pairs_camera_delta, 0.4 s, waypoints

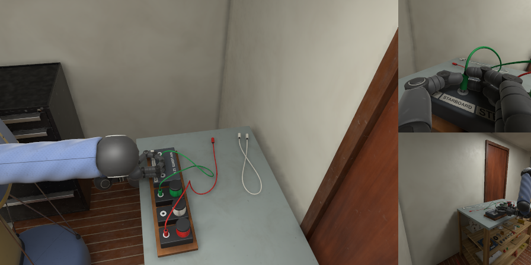R -164 118 1307, 86 -31 40, 50 54 -67, 6, tips 0 -15 158, 15 12 159, -15 15 161. Base. Camera 1056, 3 -74 -67

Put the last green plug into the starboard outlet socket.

position x=-1 y=+9 z=+7 rotation rx=-0.1 ry=+0.0 rz=+0.0 grip=-5 thumb thumb_x=+0 thumb_y=+20 thumb_z=-12 index index_x=+0 index_y=-17 index_z=-10 middle middle_x=+0 middle_y=-20 middle_z=-11 | base forward=+0 left=+0 turn_left=+0.0
